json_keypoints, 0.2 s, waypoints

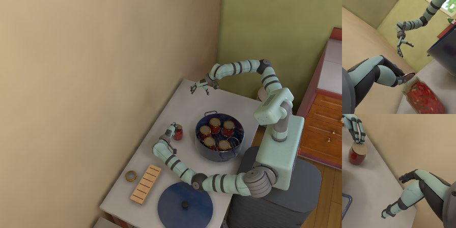R 558 -264 1043, 0 0 -100, 97 26 0, 81, tips 13 -11 103, 18 89 104, 3 89 105. L 605 -15 956, 0 -77 -64, -5 64 -76, 0, tips 13 -33 105, 18 -45 106, 3 -46 105. Base. Camera 105 937 2345, 32 -57 -76, -90 -44 -4
{"right": {"points": [558.2, -263.6, 1163.1, 509.1, -276.5, 1043.4, 606.3, -250.5, 1042.9], "thumb": [12.9, -10.6, 102.9], "index": [17.8, 88.8, 104.3], "middle": [3.4, 89.5, 105.0]}, "left": {"points": [605.0, 77.0, 1032.7, 604.6, -8.5, 947.9, 605.6, -21.3, 963.2], "thumb": [12.7, -33.2, 104.8], "index": [17.8, -44.6, 106.1], "middle": [3.2, -46.4, 105.2]}, "base": [0.0, 0.0, 0.000]}

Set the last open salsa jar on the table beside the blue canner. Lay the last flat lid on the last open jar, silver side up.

{"right": {"points": [558.3, -263.6, 1163.1, 509.2, -276.6, 1043.3, 606.3, -250.6, 1042.8], "thumb": [12.9, -10.8, 102.9], "index": [17.8, 89.5, 103.8], "middle": [3.6, 89.9, 104.7]}, "left": {"points": [604.9, 76.8, 1032.6, 604.6, -8.3, 947.4, 605.6, -21.2, 962.6], "thumb": [12.7, -38.2, 103.3], "index": [17.2, -39.9, 104.4], "middle": [3.4, -45.5, 104.7]}, "base": [0.0, 0.1, 0.000]}
